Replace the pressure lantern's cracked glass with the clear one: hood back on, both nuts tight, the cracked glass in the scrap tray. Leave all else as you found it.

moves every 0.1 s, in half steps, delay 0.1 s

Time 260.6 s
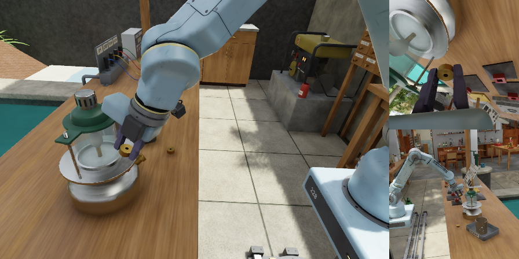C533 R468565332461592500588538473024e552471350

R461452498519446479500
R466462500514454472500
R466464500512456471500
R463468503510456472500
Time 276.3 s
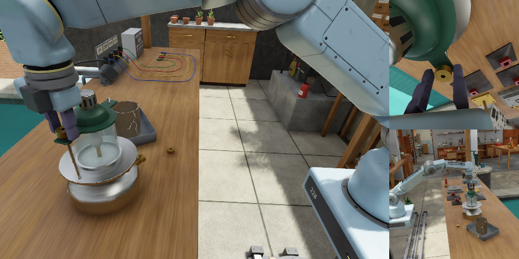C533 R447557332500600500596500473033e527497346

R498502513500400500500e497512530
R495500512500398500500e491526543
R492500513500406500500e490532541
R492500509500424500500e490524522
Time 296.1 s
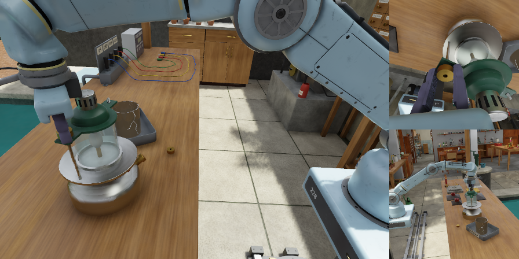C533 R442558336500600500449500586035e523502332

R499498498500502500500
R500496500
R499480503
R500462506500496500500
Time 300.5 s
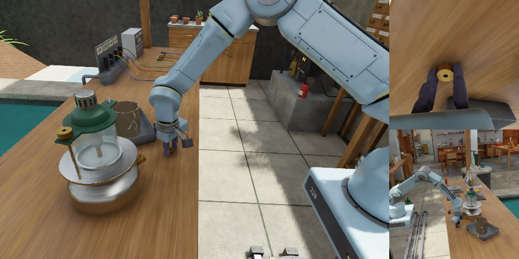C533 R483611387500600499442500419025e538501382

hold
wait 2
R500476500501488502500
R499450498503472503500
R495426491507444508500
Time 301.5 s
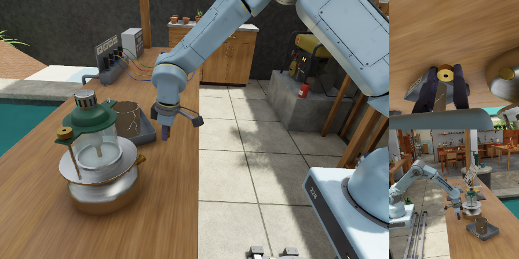C533 R480590384483598508504509400025e551485379

R472418484536410520500
R470414484538408513500
R470414484540410506500
R472428490533422498500e528496521
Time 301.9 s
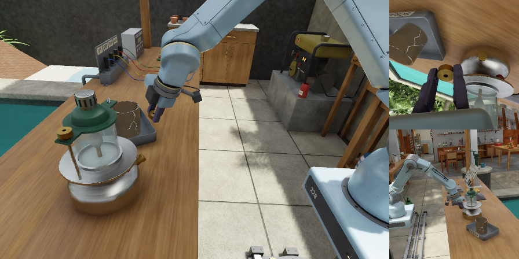C533 R474574380464592513558533425025e557478376

R474440490524434490500
R477446493520440483500
R477452488512448479500
R479460486506452473500
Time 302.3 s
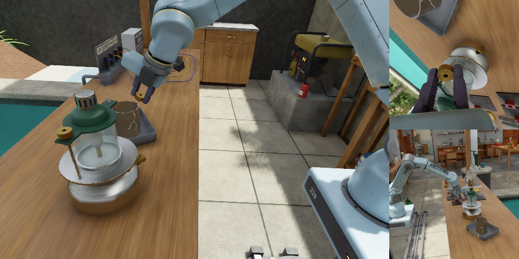C533 R468558378463592511590538477025e560479381

R479466488505456469500
R477468486503454470500
R472472484501452470500
R468476485499450471500
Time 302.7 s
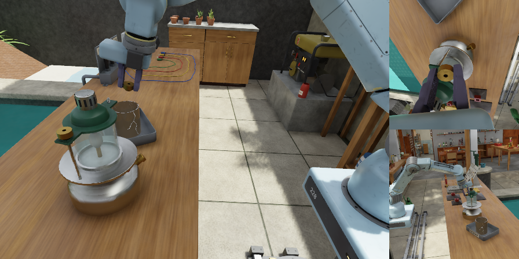C533 R463551375482598504598518511025e550486380

R465478482500450473500
R467492483500452479500
R470506484500454487500
R480510492498470494500
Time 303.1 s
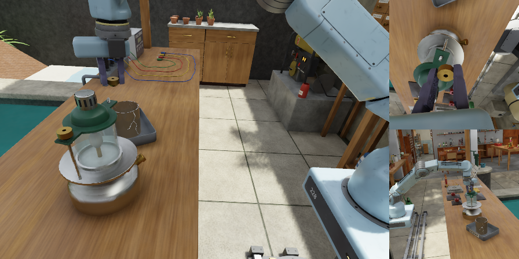C533 R456548371499600500589501545025e537496373

R493504498
R500500500
hold
hold
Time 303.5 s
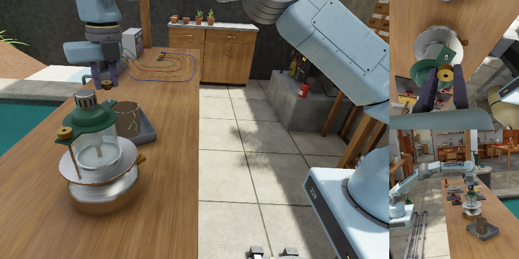C533 R454549371500600500585500553025e535497372

hold
R498514501
R496528501
R497530503
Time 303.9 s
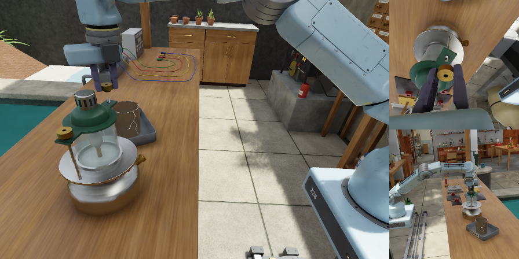C533 R454552371500600500585500553025e535498373

R498522501
R500518500
R500518500
hold
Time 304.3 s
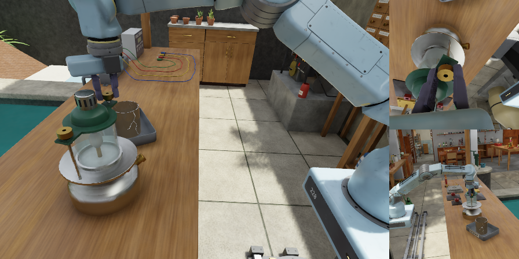C533 R453556371500600500585500553025e535500374

hold
R501504497500524500500e501502504
R503504495500552500500
R502504493500576500500e500480475
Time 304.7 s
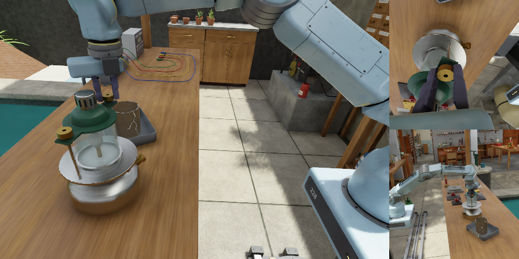C533 R454556370500600500593500536025e535499374

R501504491500592500500
R499502492500600500500
R498502492500602500500
R496502493500602500500
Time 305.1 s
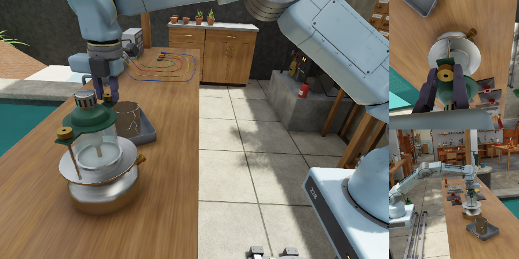C533 R454556368500600499594500466025e535496368

R494502494500604500500
R492502496500606500500
R491502499500606500500
R489502499500608500500
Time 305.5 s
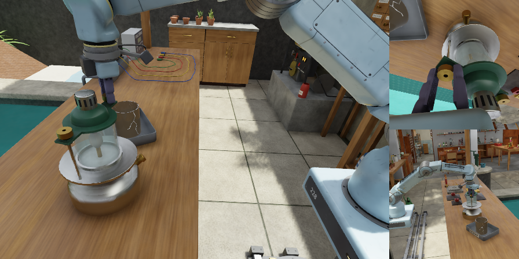C533 R452557367499600500543500410025e533495363

R490502501499608498500
R489502504499610498500
R490502507500612500500
R490502509500610500500
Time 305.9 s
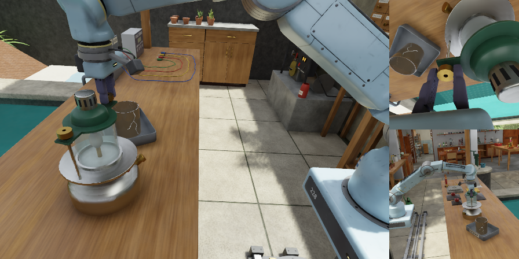C533 R450557366500600500473500404025e531496360

R493502511500610500500
R494502513500612500500
R496502514498612501500e492508496
R499502515498612501500e495504497
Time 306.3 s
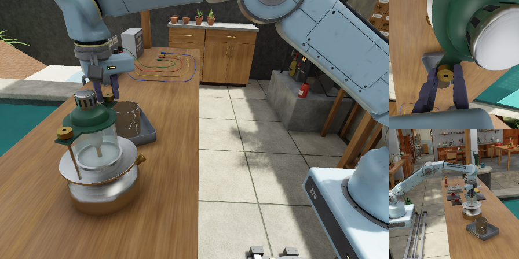C533 R448557368500600500407500464025e528498355

R500502515500610500500e496502493
R502502514500610500500e497500490
R504502513500610500500e501500489
R506502511500608500500
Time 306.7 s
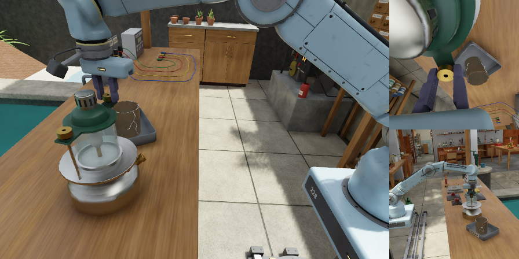C533 R448557371500600500410500544025e527498353

R507502510501606502500
R509502508501606502500
R508502506500602500500
R508502504500584500500
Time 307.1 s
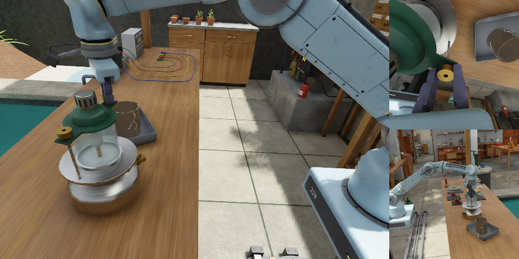C533 R450557372500600500467500594025e527497350

R504502501501562502500
R502502499500534500500
R500502500
hold
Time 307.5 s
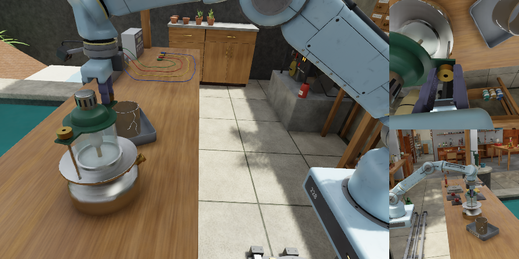C533 R451557373500600500496500600025e528496348

hold
R500502500500500500510
R500502500500500500508
hold
R499500498
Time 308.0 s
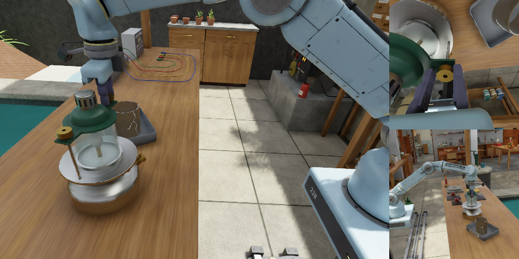C533 R451557373500600500496500600033e528496348

R497500499500494500500
R495498504500472500500
R494498506500446500500
R492500502500422500500
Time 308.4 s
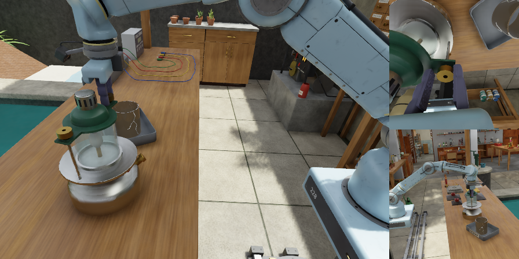C533 R450557373500600500482500598033e527497350

R489500497500404500500
R487500494500396500500
R491500490500396500500
R494500487502392499500
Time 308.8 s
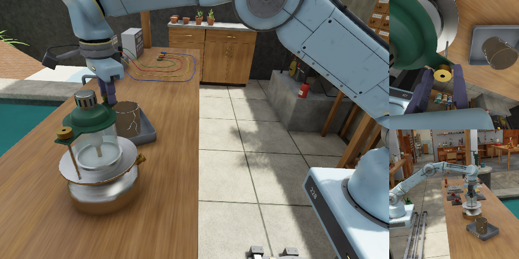C533 R448557372500600500422500562033e527499353

R495500485502392499500
R497500484500390500500e503500516
R502500487500390500500e505496517
R505500488502392499500e508492512
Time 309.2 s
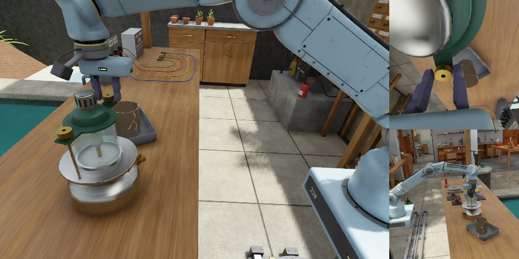C533 R447557369500600500401500485033e527499355

R508500485502392499500
R509500489500390500500
R512500492500392500500
R515500493500392500500
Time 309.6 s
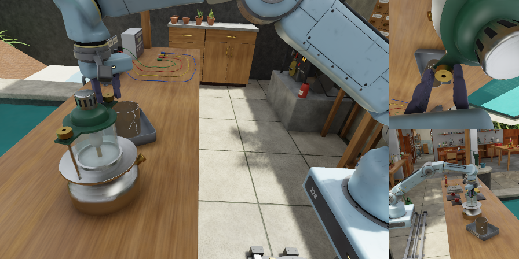C533 R449557367499600500443499418033e530497358

R515500495502390499500
R515500500502390499500
R515500501500392500500
R514500504500394500500
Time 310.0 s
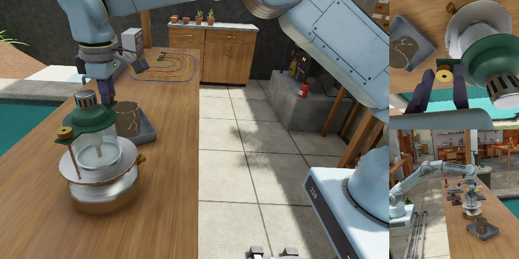C533 R452557366500600500522500402033e533494362

R513500506500396500500e511500528
R509500508500396500500e509504529
R509500514500396500500e508504525
R506500513500398500500e507504521
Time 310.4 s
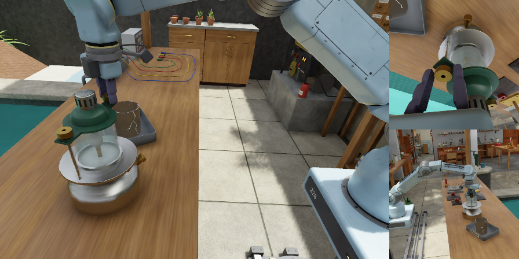C533 R454557367500600500585500447033e535494367

R504500511500400500500e502506520
R500500513500404500500e500510519
R497500511500408500500e498520526
R494502508500420500500e495522523
